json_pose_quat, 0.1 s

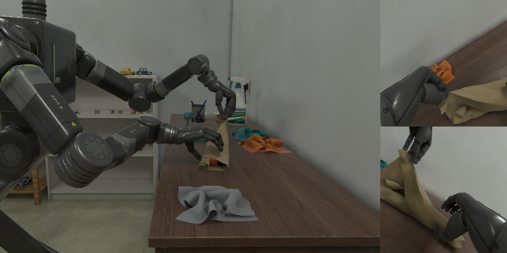R 544 6 841, 64 10 -76, 77 0 64, 52, tips 14 12 125, 21 79 126, 4 80 125, -13 80 122, -27 82 109. L 616 177 934, -1 -14 -99, -100 1 1, 0, tips 14 -40 124, 20 -47 125, 4 -50 125, -12 -47 122, -28 -49 109. Base. Camera 429 -964 1108, 5 98 -18, 100 -4 1
{"right": {"position": [0.544, 0.006, 0.841], "rotation": [0.208, 0.654, 0.674, 0.273], "gripper": 0.052, "thumb": [0.014, 0.012, 0.125], "index": [0.021, 0.079, 0.126], "middle": [0.004, 0.080, 0.125], "ring": [-0.013, 0.080, 0.122], "little": [-0.027, 0.082, 0.109]}, "left": {"position": [0.616, 0.177, 0.934], "rotation": [0.053, 0.702, -0.709, 0.048], "gripper": 0.000, "thumb": [0.014, -0.040, 0.124], "index": [0.020, -0.047, 0.125], "middle": [0.004, -0.050, 0.125], "ring": [-0.012, -0.047, 0.122], "little": [-0.028, -0.049, 0.109]}, "base": [0.000, 0.000, 0.000]}

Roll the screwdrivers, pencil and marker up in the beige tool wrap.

{"right": {"position": [0.543, 0.006, 0.848], "rotation": [0.209, 0.654, 0.674, 0.273], "thumb": [0.015, 0.012, 0.124], "middle": [0.004, 0.079, 0.125], "ring": [-0.013, 0.079, 0.122]}, "left": {"position": [0.615, 0.177, 0.935], "thumb": [0.017, -0.060, 0.116], "index": [0.019, -0.037, 0.121], "middle": [0.005, -0.044, 0.122], "ring": [-0.012, -0.048, 0.122], "little": [-0.027, -0.049, 0.109]}}
